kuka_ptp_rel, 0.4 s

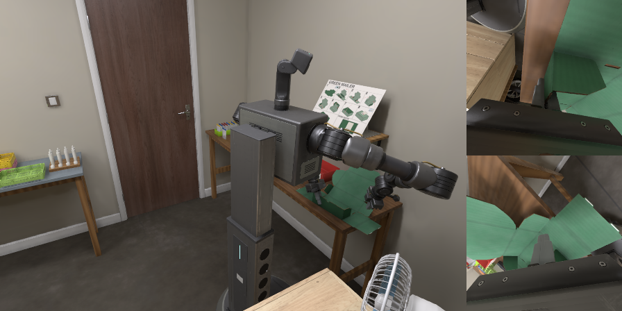R joints 63 54 -97 109 -37 -23 -7, 481 -264 81, 31 33 -89, -62 -64 -45, 0. L joints 53 16 -90 95 -51 -25 55, 390 -35 31, -2 -48 -88, 99 -10 3, 3. Torso joints 853. Base. Camera -824 -777 928, 56 72 -41, 78 -62 -1

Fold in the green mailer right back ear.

R: PTP_REL {A1 -2.62, A2 -3.96, A3 -0.46, A4 -16.68, A5 10.59, A6 8.81, A7 -9.95}
R: GRIP(0.5)
L: PTP_REL {A1 -0.06, A2 0.07, A3 -0.02, A4 -0.04, A5 0.11, A6 0.04, A7 -0.14}
L: GRIP(1.5)
